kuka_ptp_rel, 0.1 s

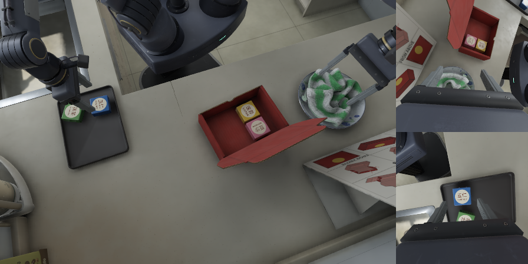R joints -22 -29 -65 111 -30 74 -102, 180 -475 84, 9 21 -97, 91 -41 0, 73. L joints -10 60 12 25 1 101 -69, 618 38 181, -15 -49 -86, -98 0 17, 92. Torso joints 393. Base. Camera 659 -453 748, -27 22 -94, 63 78 0

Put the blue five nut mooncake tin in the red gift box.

R: PTP_REL {A1 -2.12, A2 0.01, A3 -4.08, A4 1.35, A5 -1.00, A6 -3.00, A7 -0.46}
L: PTP_REL {A1 0.03, A2 -0.03, A3 0.01, A4 0.07, A5 0.01, A6 -0.03, A7 -0.02}
